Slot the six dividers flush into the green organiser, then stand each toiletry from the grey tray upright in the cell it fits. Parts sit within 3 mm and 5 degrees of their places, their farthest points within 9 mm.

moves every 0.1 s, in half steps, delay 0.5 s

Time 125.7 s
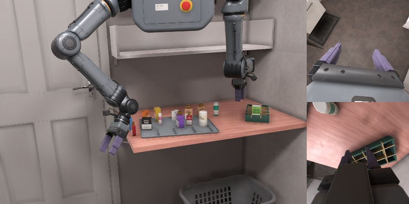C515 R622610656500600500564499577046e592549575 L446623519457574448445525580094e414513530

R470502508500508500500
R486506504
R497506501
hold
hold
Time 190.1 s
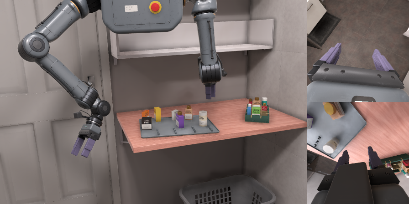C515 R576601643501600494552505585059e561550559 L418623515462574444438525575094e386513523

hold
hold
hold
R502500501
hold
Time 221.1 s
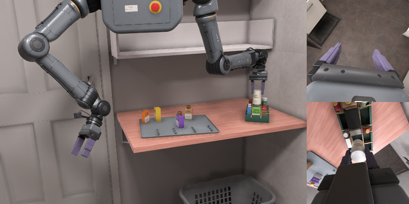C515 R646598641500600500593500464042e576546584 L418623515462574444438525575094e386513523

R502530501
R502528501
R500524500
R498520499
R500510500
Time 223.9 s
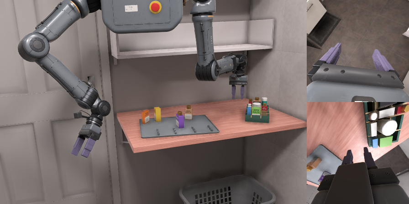C515 R615603641501600500593499462035e559550570 L418623515462574444438525575094e386513523

R396504500501504503500
R394504499
R394504499500502500500
R394504499500502500500
R394506499
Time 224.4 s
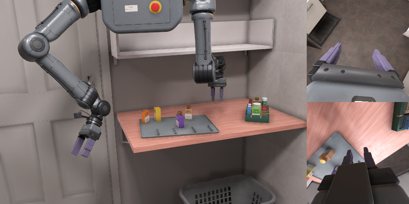C515 R585605640501600500592499461035e555550557 L418623515462574444438525575094e386513523

R394506501499502502500
R394504501
R394504501500502500500
R394504501
R394504499501502503500
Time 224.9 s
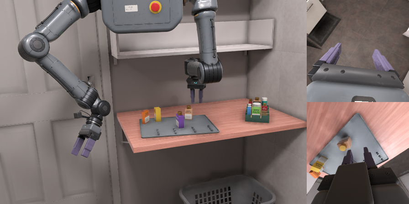C515 R556606640501600500591499458035e560549553 L418623515462574444438525575094e386513523

R392504498501502503500
R392504498499502502500
R394504501499502502500
R396504500499502502500
R403504498500502500500
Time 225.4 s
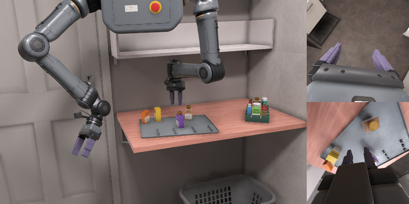C515 R526608640501600500590499457035e563550561 L418623515462574444438525575094e386513523

R424502499500502500500
R448502499
R471506498
R487508500
R497506501
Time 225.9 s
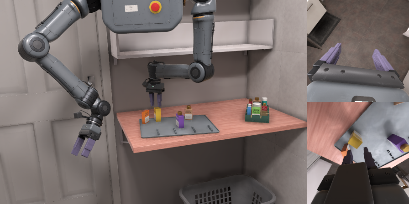C515 R497609640500600500589500455035e552550573 L418623515462574444438525575094e386513523

hold
hold
hold
R500514500
R500528500
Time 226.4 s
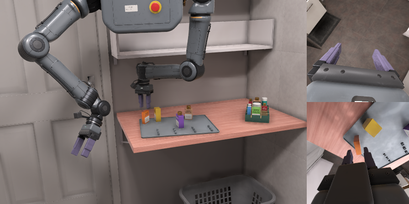C515 R484610639500600500589500454035e543549577 L418623515462574444438525575094e386513523

R500530500
R500526500
R500516500
hold
hold
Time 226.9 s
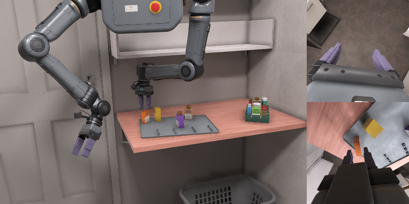C515 R484613640500600500589500454035e542549576 L418623515462574444438525575094e386513523

R500500500500500500481
hold
hold
hold
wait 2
R500496500
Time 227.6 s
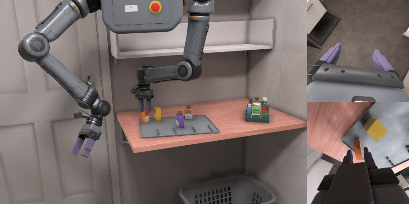C515 R484618640500600500589500454035e539549574 L418623515462574444438525575094e386513523

R500480500
R502462494
R512452472
R518446447
R516426453504500501500
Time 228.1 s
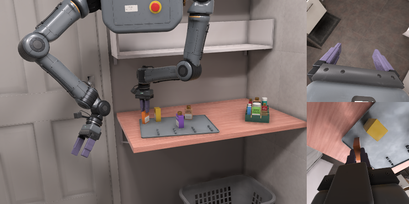C515 R484617640500600500589500454018e539549574 L418623515462574444438525575094e386513523

R514408479508498503500
R535414502508498503500
R566434512506498502500e575488528
R591464519506498500500
R603490526507498498500
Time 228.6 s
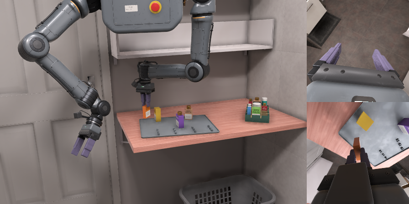C515 R487605632500600501589500454018e550550576 L418623515463574444438526575094e386513523

R610504526505498498500
R610506526506498496500
R610504526506498494500
R610504526506498494500
R610504526507498492500
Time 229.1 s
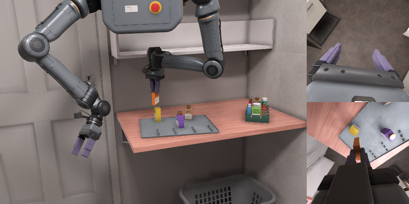C515 R503588634498600508590505456018e571547583 L418623515463574444438525575094e386513522

R610504524505498491500
R612504526503498491500e504496470
R610506524501500490500
R610504524500500489500
R610504524496498492500
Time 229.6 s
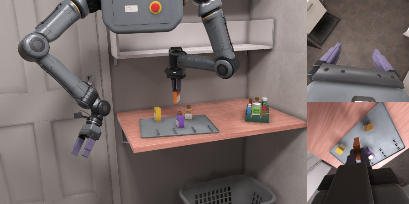C515 R533589641502599513591504458018e582545568 L418623515463574444438525575094e386513522

R608504523493498495500
R607506521491500497500
R608504523490498499500
R608504523491498501500
R605504522493498502500
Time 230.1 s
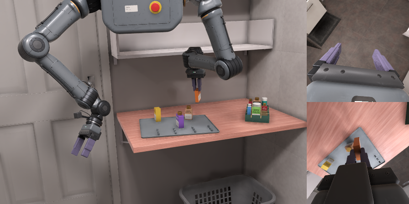C515 R564590647510598515591497459018e581545559 L418623515462574444438525575094e386513523

R605504520495498502500
R607504522495498502500
R606504524495498502500
R606504524494498504500
R607504522496498505500
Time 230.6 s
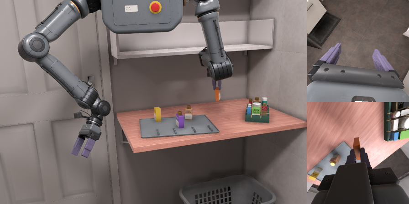C515 R594591653510599507592494461018e574548565 L418623515462574444438525575094e386513523

R604502524499498504500
R598502522499500504500
R574510518499500504500
R549516511499500504500
R523518506
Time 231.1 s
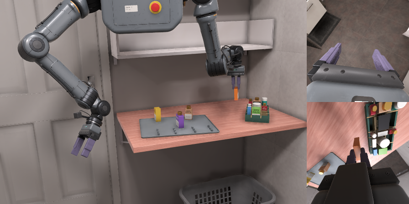C515 R623593659505600502593496464018e574546583 L418623515463574444438525575094e386513523

R509512503500500500500
R501508503
hold
hold
hold
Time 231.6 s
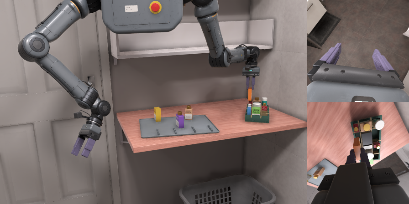C515 R643596663500600500593500464018e581539600 L418623515463574444438525575094e386513523

R500512500
R500526500
R500542500
R500550500
R497546501
R499536502
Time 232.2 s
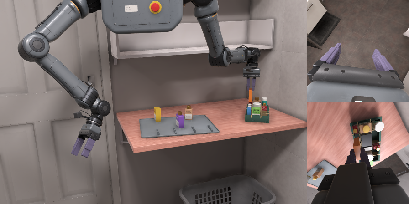C515 R644597663500600500593500464018e581538601 L418623515462574444438525575094e386513523

R500530500
R501528498
R500524500
R499518502
R500510500
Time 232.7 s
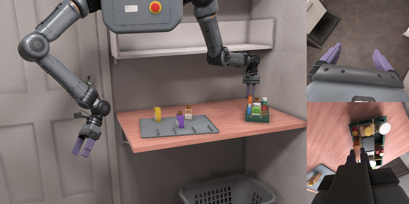C515 R644608664500600500593500464018e580537604 L418623515462574444438525575094e386513523

hold
hold
hold
R500500500500500500506
hold
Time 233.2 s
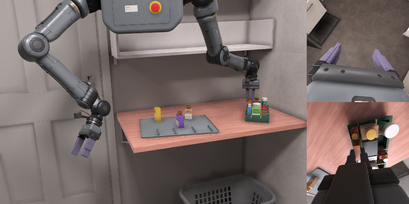C515 R644615664500600500593500464018e580536606 L418623515462574444438525575094e386513523

hold
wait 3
R500498500
R500482500
R494466498500498500516
R467464486500492500500
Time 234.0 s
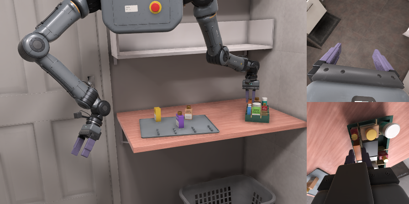C515 R644615664500600500593500464024e580536606 L418623515462574444438525575094e386513523

R434472471500486500500
R410486460499478502500
R402494459499472502500
R400496459500470500500
R399496456500470500500
R399496456499470502500
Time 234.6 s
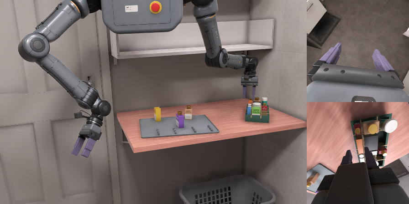C515 R639609662501600501595500468040e577539602 L419623515463574444438525575094e386513523

R399496456499470502500
R400498459500472500500
R398498458500472500500
R401496457499470502500
R401496457497470501500
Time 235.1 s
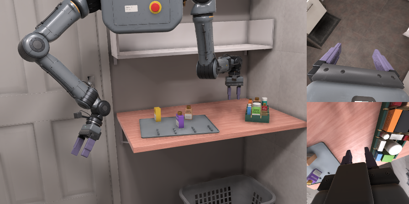C515 R612606650500600501600500494040e563549580 L418623515462574444438525575094e386513523

R400496459500470500500e505488432
R402496459500472500500e512484436
R402496459499472502500e517482440
R402496459499470502500
R402496459500470500500
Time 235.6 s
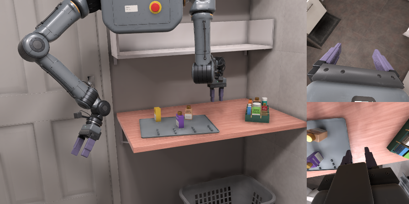C515 R584605638500600500597500522040e554550557 L418623515462574444438525575094e386513523

R402496459500472500500
R404496460499472502500
R409498464499474502500
R431506472500482500500
R457514485500490500500
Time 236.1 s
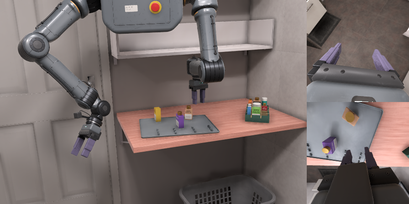C515 R556604627500600500587500549040e558545540 L418623515462574444438525575094e386513523

R479516495
R492512499
R500508500
hold
hold
